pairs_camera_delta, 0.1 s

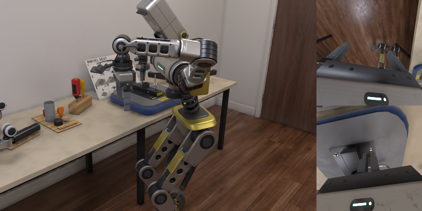R -116 -195 2435, -3 93 37, 61 -27 74, 9. L -128 -15 1195, -3 93 38, -32 -37 87, 110. Base. Camera 1528, 2 -93 -38

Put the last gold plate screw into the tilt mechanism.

R: position x=+1 y=+12 z=+9 rotation rx=+0.6 ry=+0.0 rz=-0.2 grip=-9 | L: position x=+0 y=+0 z=+0 | base forward=+0 left=+0 turn_left=+0.0
